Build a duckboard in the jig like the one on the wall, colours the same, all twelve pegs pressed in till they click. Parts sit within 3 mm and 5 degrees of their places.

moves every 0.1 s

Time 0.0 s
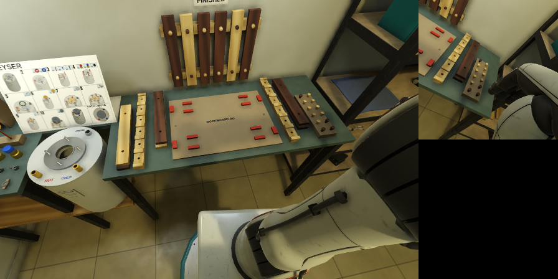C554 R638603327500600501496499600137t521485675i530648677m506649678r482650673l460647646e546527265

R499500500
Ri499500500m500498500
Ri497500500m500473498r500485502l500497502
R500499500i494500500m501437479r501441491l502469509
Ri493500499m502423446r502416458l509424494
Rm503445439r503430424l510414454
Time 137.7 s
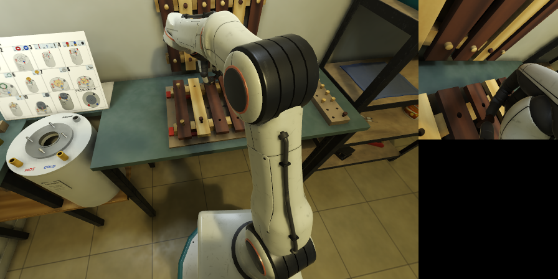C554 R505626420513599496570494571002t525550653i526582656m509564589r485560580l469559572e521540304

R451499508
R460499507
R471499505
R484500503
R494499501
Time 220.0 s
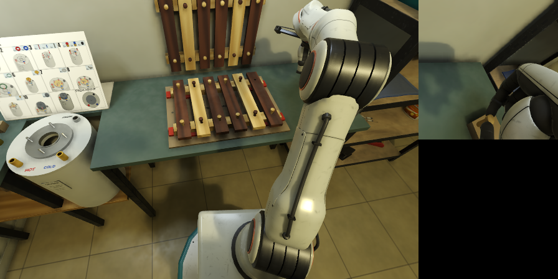C554 R606625438514599497569493572001t524550654i526582656m509563590r486559580l469559573e554545315

R444501497
R445500497
R445500497
R447500498
R447501498
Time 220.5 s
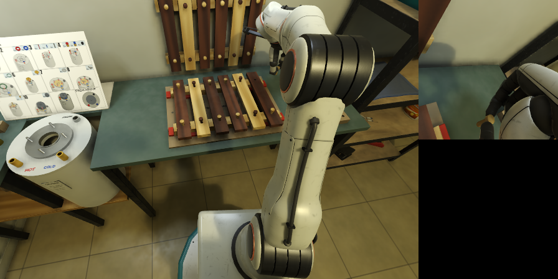C554 R577626437514599496570493572002t524550654i526582656m509564589r485560580l469559572e544541311

R448501497
R452500497
R464500498
R475500499
R488500499
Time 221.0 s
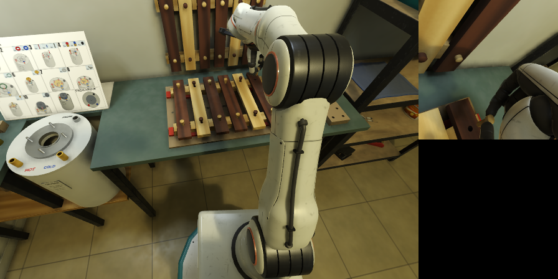C554 R557626436514599496570493572002t524550654i526582656m509564589r485560580l469559572e537541311

hold
hold
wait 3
R501499499
hold
R501499499
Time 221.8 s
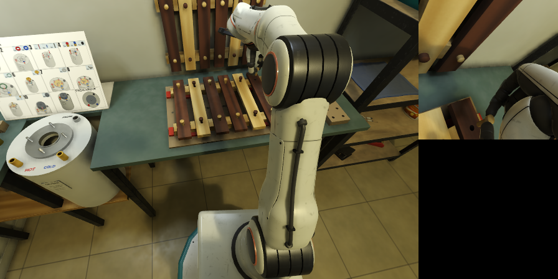C554 R556626436513599496569494572002t524550654i526582656m509564589r485560580l469559572e537541311

hold
hold
R500507498
R499513498
R500512499
R501507499
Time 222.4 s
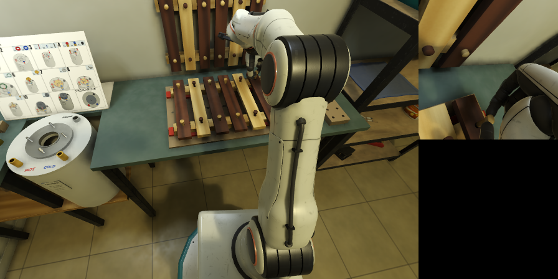C554 R556631436513599496569494572002t524550654i526582656m509564589r485560580l469559572e537541311

R502504499
R502505499
R501506499
R499507499
R499508499
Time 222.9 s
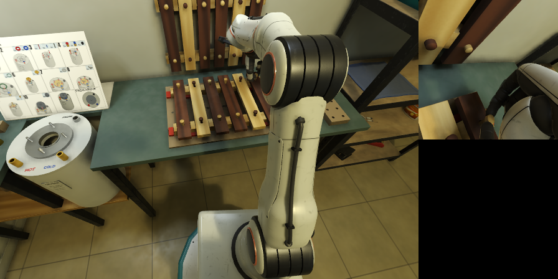C554 R556634436513599496569494572002t524550654i526582656m509564589r485560580l469559572e537542312

R499508499
R500506499
hold
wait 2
Rt501504499i501496499
Rt500500499i500499500
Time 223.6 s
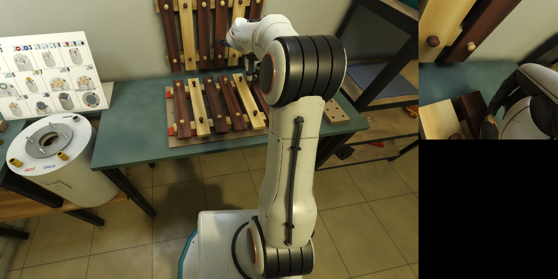C554 R556636436513599496569494572002t524550653i526582656m509564589r485560580l469559572e537542313

Rt500499500i500501500
Rt500498500i500502500
Rt500498500i500502500
Rt500497500i499503500
Rt500497500i499503499
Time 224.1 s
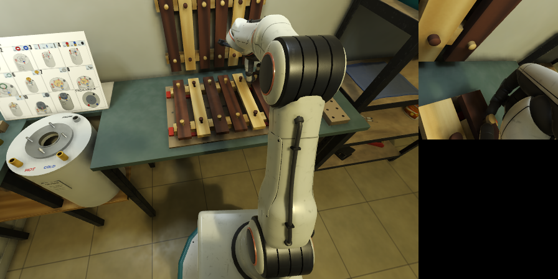C554 R556637436513599496569494572006t524547653i526585656m509564589r485560580l469559572e536542313

Ri499503500m500499503r500499502l500499502
Rt500498501i499503501m500499508r500499505l501497504
Rm500499508r500499505l501497508
R500496499m500500509r500498509l501499505
R500491499m500499507l500500503
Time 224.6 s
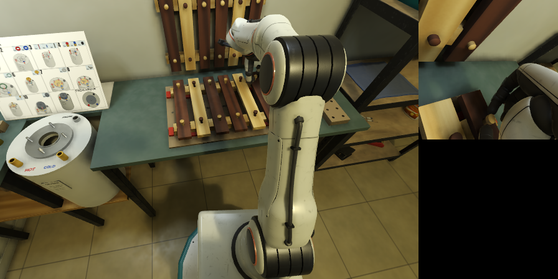C554 R556636436513599496570494572011t524544654i525589657m509562598r486558587l469556579e536542313

R500483499m500498505r500499507l501500502
R501475499m500500503r500500503l500500502
R501471499m500501503r500500503l501500502
R501470500m500501502r500500501l500500502
R500479499l501500502
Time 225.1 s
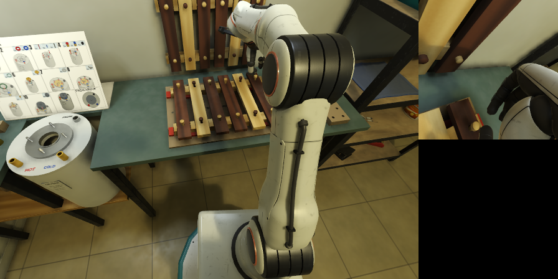C554 R556624436513599496569494572011t524544654i525589657m509562605r486557594l469556582e537540310

R500490499
Rl501499501
hold
Rl500499501
Rt506502502i500505502m500500502
Rt535519503i497529511m499500520r500499507l500500502
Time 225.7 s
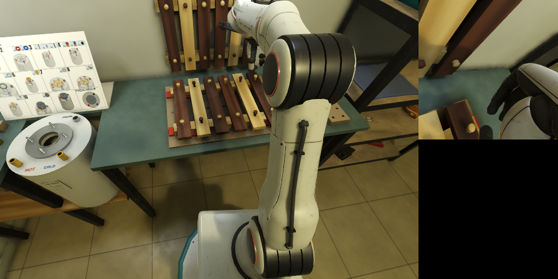C554 R556622436513599496569494572011t525544655i524590657m509562605r486557594l469555584e537540310

Rt560543492i503575506m496541565r498513549l500499519
Rt560566472i509591489m496616562r491573576l490531557
Rt531575455i511579470m498644520r490636543l474591552
Rt493565455i511541474m501606479r492625500l474610518
Rt486537474i507515487r498569474l482584480
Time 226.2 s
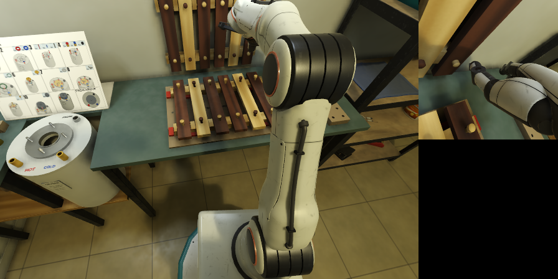C554 R556622436513599496569494572050t597622623i532696646m505690668r476660669l452614649e537540310

Rt491513489i502497503m501508493r500516488l496532480
Rt499488509i492467528m499469519r501491506l499507494
Rt492467519i487422542m499402521r503434524l502477515
Rt476448518i489386531m502363474r508377494l515416516
Rt458438502i496402509m504393435r509381441l524391475
